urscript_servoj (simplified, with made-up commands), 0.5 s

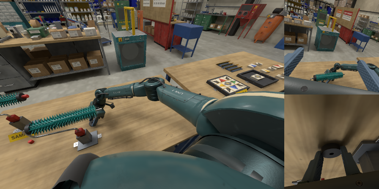R joints 70 6 -96 53 -69 53 114, 521 79 21, -9 55 -83, -98 -19 -2, 36. L joints 11 66 87 132 -58 92 22, 207 341 563, 85 -52 -7, -51 -86 4, 110. Torso joints 402. Base. Head -29 44. Camera 101 -40 554, 63 -35 -69, -49 -87 0
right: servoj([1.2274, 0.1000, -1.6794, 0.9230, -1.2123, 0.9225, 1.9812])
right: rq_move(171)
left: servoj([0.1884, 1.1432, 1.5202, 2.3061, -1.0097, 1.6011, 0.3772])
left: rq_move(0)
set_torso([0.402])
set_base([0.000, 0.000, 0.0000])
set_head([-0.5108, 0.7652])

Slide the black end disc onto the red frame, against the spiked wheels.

right: servoj([1.3302, 0.2361, -1.7049, 1.1578, -1.3176, 0.9016, 1.8382])
right: rq_move(184)
set_head([-0.5085, 0.7643])
